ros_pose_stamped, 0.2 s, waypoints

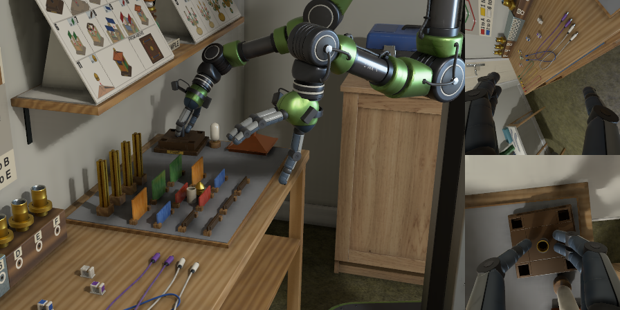R 647 -339 68, 39 -13 -91, -34 -94 -1, 34, tips 0 -26 145, 12 24 147, -12 25 146. L 462 418 279, 64 29 -71, -65 -29 -71, 126, tips 0 75 145, 12 -74 147, -12 -74 147. Base. Camera 553 1686 790, -3 -93 -37, -100 3 0
right_pose: {position: {x: 0.6474, y: -0.3387, z: 0.0680}, orientation: {x: 0.964, y: -0.168, z: 0.206, w: 0.032}}
right_gripper: {position: 0.0336}
right_thumb: {thumb_x: 0.0000, thumb_y: -0.0259, thumb_z: 0.1452}
right_index: {index_x: 0.0115, index_y: 0.0244, index_z: 0.1466}
right_middle: {middle_x: -0.0115, middle_y: 0.0252, middle_z: 0.1465}
left_pose: {position: {x: 0.4620, y: 0.4185, z: 0.2793}, orientation: {x: -0.775, y: 0.503, z: -0.208, w: 0.320}}
left_gripper: {position: 0.1261}
left_thumb: {thumb_x: 0.0000, thumb_y: 0.0752, thumb_z: 0.1454}
left_index: {index_x: 0.0115, index_y: -0.0741, index_z: 0.1465}
left_middle: {middle_x: -0.0115, middle_y: -0.0741, middle_z: 0.1465}
base: {forward: 0.0000, left: 0.0000, turn_left: 0.000}

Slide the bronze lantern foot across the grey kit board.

right_pose: {position: {x: 0.6465, y: -0.3386, z: 0.0682}, orientation: {x: 0.964, y: -0.168, z: 0.203, w: 0.032}}
right_gripper: {position: 0.0295}
right_thumb: {thumb_x: 0.0000, thumb_y: -0.0219, thumb_z: 0.1452}
right_index: {index_x: 0.0115, index_y: 0.0204, index_z: 0.1466}
right_middle: {middle_x: -0.0115, middle_y: 0.0212, middle_z: 0.1465}
left_pose: {position: {x: 0.4612, y: 0.4188, z: 0.2794}, orientation: {x: -0.775, y: 0.503, z: -0.208, w: 0.319}}
base: {forward: 0.0001, left: 0.0001, turn_left: 0.000}
